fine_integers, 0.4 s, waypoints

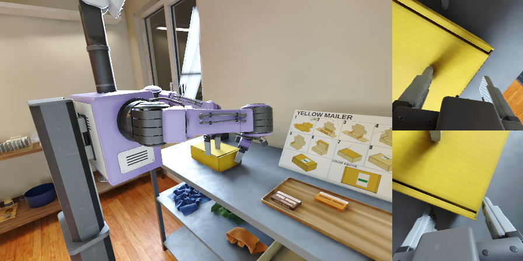R 607 -116 56, 4 43 -90, 87 43 24, 80. L 502 -31 96, -1 1 -100, -98 -20 1, 82. Base. Camera -155 -670 469, 63 73 -27, 74 -67 -8
60700,-11608,5577,-14717,-24920,-5852,8021,50173,-3103,9600,24339,-19837,-259,8243,0,0,0

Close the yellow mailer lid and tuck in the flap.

60679,-11616,5591,-14716,-24921,-5852,8021,49929,-3150,9184,24100,-19662,-664,8221,-7,0,-7
